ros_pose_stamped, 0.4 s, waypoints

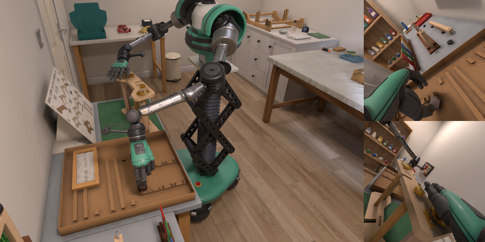R 469 -7 194, 16 43 -89, 31 83 46, 30, tips 55 104 74, 27 144 97, 4 154 101, -17 145 98, -40 124 85. L 500 572 78, 1 0 -100, 1 -100 0, 45, tips 15 -17 124, 23 -77 125, 7 -77 125, -10 -40 66, -21 -39 60. Base. Camera 565 1253 750, -27 -80 -54, -95 32 0
right_pose: {position: {x: 0.4692, y: -0.0073, z: 0.1942}, orientation: {x: 0.172, y: 0.956, z: 0.235, w: 0.042}}
right_gripper: {position: 0.0299}
right_thumb: {thumb_x: 0.0549, thumb_y: 0.1037, thumb_z: 0.0741}
right_index: {index_x: 0.0267, index_y: 0.1436, index_z: 0.0966}
right_middle: {middle_x: 0.0041, middle_y: 0.1536, middle_z: 0.1015}
right_ring: {ring_x: -0.0174, ring_y: 0.1452, ring_z: 0.0975}
right_little: {little_x: -0.0402, little_y: 0.1235, little_z: 0.0847}
left_pose: {position: {x: 0.5005, y: 0.5716, z: 0.0784}, orientation: {x: 1.000, y: 0.005, z: 0.003, w: 0.000}}
left_gripper: {position: 0.0455}
left_thumb: {thumb_x: 0.0150, thumb_y: -0.0166, thumb_z: 0.1244}
left_index: {index_x: 0.0233, index_y: -0.0771, index_z: 0.1253}
left_middle: {middle_x: 0.0066, middle_y: -0.0771, middle_z: 0.1252}
left_ring: {ring_x: -0.0096, ring_y: -0.0401, ring_z: 0.0661}
left_little: {little_x: -0.0214, little_y: -0.0389, little_z: 0.0596}
base: {forward: 0.0000, left: 0.0000, turn_left: 0.000}

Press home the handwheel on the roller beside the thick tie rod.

right_pose: {position: {x: 0.4708, y: -0.0068, z: 0.2077}, orientation: {x: 0.172, y: 0.956, z: 0.236, w: 0.039}}
right_gripper: {position: 0.0301}
right_thumb: {thumb_x: 0.0557, thumb_y: 0.1037, thumb_z: 0.0739}
right_index: {index_x: 0.0266, index_y: 0.1436, index_z: 0.0965}
right_ring: {ring_x: -0.0173, ring_y: 0.1452, ring_z: 0.0975}
right_little: {little_x: -0.0405, little_y: 0.1248, little_z: 0.0838}
left_pose: {position: {x: 0.5017, y: 0.5716, z: 0.0773}, orientation: {x: 1.000, y: 0.005, z: 0.002, w: 0.000}}
left_gripper: {position: 0.0458}
left_thumb: {thumb_x: 0.0144, thumb_y: -0.0171, thumb_z: 0.1244}
left_index: {index_x: 0.0242, index_y: -0.0756, index_z: 0.1253}
left_middle: {middle_x: 0.0065, middle_y: -0.0760, middle_z: 0.1251}
left_ring: {ring_x: -0.0096, ring_y: -0.0402, ring_z: 0.0657}
left_little: {little_x: -0.0212, little_y: -0.0389, little_z: 0.0596}
base: {forward: -0.0003, left: 0.0005, turn_left: 0.000}
